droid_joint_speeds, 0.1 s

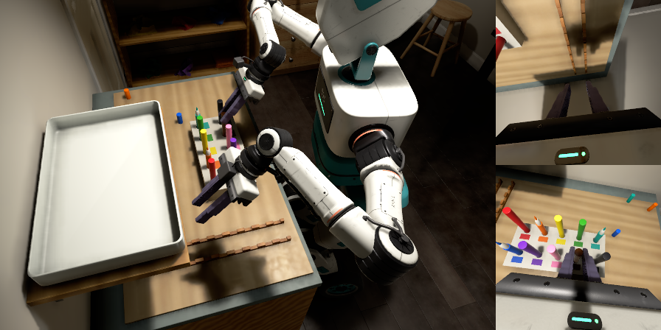R joints 111 34 -90 129 -105 84 85, 440 -63 144, 58 13 -81, 22 -98 0, 18. L joints 135 70 -111 127 -106 82 -111, 495 329 203, 67 15 -73, -22 98 0, 39. Torso joints 234. Base. Camera 403 792 929, -3 -64 -77, -100 4 0

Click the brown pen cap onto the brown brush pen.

[0.02, -0.01, 0.02, 0.01, 0.02, 0.02, 0.01, 1.00, 0.01, 0.01, 0.00, 0.01, 0.00, 0.00, 0.00, 0.69, -0.001, 0.000, 0.000, 0.00]
